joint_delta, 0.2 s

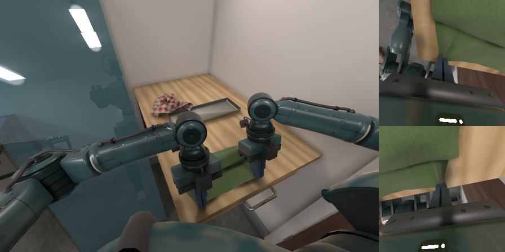R joints 57 68 -63 126 94 -107 49, 281 -289 846, -35 -5 -93, 15 -99 0, 2. L joints 67 -1 -79 100 89 -99 108, 252 -96 846, -35 -4 -94, 14 -99 -1, 2. Torso joints 316. Base. Head -16 42. Camera 110 -23 1251, 72 -20 -67, -27 -96 0

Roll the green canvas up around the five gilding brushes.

R529488487481524482501503 L510505510489526500488503
